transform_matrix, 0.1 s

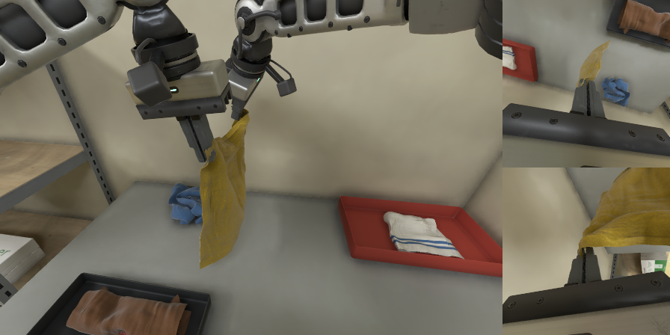R 620 -25 360, 49 18 -85, -81 45 -37, 2. L 425 31 361, 14 -18 -97, 26 95 -14, 2. Base. Head -6 32. Camera 129 -9 513, 85 -8 -52, -10 -100 0
right matrix: -0.321 -0.809 0.492 0.620 -0.874 0.454 0.175 -0.025 -0.365 -0.374 -0.853 0.360; gripper: 0.002
left matrix: -0.955 0.264 0.137 0.425 0.238 0.955 -0.179 0.031 -0.177 -0.138 -0.974 0.361; gripper: 0.002
base: 0.000 0.000 0.000
head: -0.100 0.552

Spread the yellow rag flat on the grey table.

right matrix: -0.320 -0.809 0.493 0.620 -0.874 0.453 0.175 -0.025 -0.365 -0.375 -0.852 0.360; gripper: 0.000
left matrix: -0.955 0.263 0.137 0.425 0.237 0.955 -0.178 0.031 -0.177 -0.138 -0.974 0.361; gripper: 0.000
